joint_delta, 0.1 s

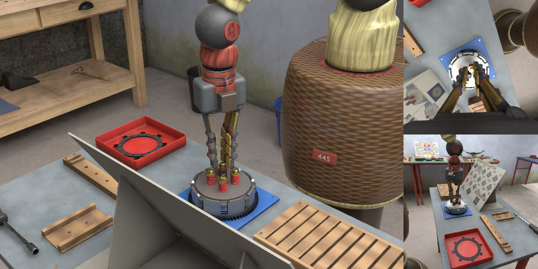R joints 17 7 40 107 0 27 -74, 454 -131 96, -1 0 -100, -84 55 1, 16. Torso joints 271. Camera 1154 331 620, -71 -51 -49, -57 82 -3

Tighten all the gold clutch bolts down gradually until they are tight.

R500500500500501500500501
